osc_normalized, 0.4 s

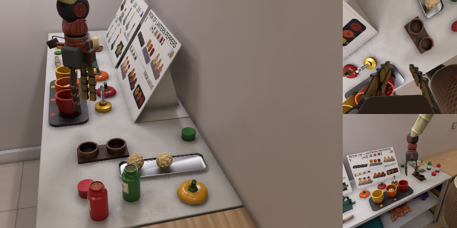R 448 225 116, 0 1 -100, -50 -87 -1, 60. Camera 478 -724 630, 22 83 -52, 97 -23 4

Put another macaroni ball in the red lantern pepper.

[0.258, -0.510, -0.016, 0.000, 0.000, 0.000, 0.09]
